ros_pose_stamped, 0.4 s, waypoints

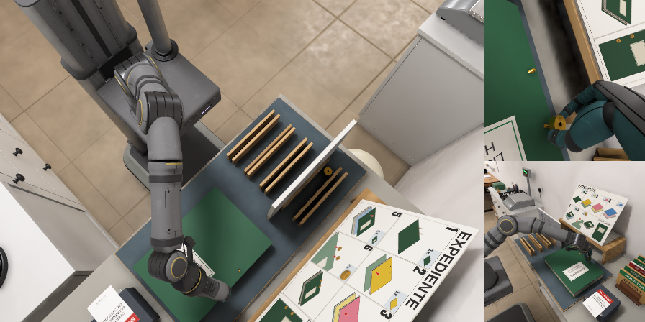R 601 -251 922, 9 -23 -97, 92 40 -1, 9, tips 12 25 104, 13 55 105, 5 38 53. Base. Camera 605 -162 1833, -21 21 -95, 72 69 0
pose: {position: {x: 0.6008, y: -0.2506, z: 0.9220}, orientation: {x: 0.542, y: 0.831, z: -0.069, w: 0.102}}
gripper: {position: 0.0086}
thumb: {thumb_x: 0.0124, thumb_y: 0.0252, thumb_z: 0.1043}
index: {index_x: 0.0126, index_y: 0.0549, index_z: 0.1049}
middle: {middle_x: 0.0055, middle_y: 0.0378, middle_z: 0.0528}
base: {forward: 0.0000, left: 0.0000, turn_left: 0.000}

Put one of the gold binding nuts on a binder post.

pose: {position: {x: 0.6008, y: -0.2506, z: 0.9160}, orientation: {x: 0.542, y: 0.832, z: -0.065, w: 0.099}}
gripper: {position: 0.0000}
thumb: {thumb_x: 0.0139, thumb_y: 0.0364, thumb_z: 0.1009}
index: {index_x: 0.0144, index_y: 0.0427, index_z: 0.1014}
base: {forward: 0.0000, left: 0.0002, turn_left: 0.000}
